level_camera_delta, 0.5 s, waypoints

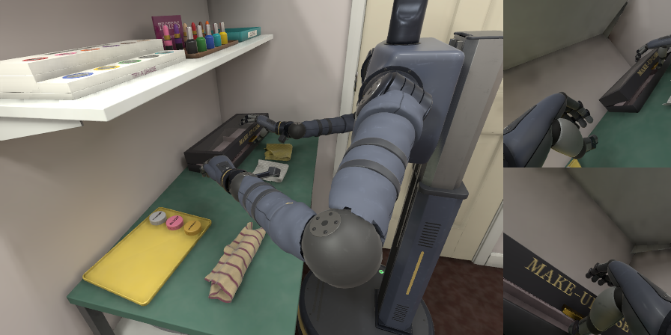R -42 467 1129, -75 57 32, -53 -82 23, 83, tips 15 -3 124, 21 95 126, 4 96 125, -13 96 122, -28 97 106. L -124 429 694, -32 77 55, 39 64 -66, 21, tips 15 -29 124, 21 -64 125, 4 -65 125, -13 -65 122, -28 -66 110. Base. Camera 1021, -3 50 87, 100 6 0

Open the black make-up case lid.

R499491501500500500498t500502501i500500500m500500500r500500500l500500500 L500500500500500500501t500500500i500500500m500499500r500501500l500500500 B500500500
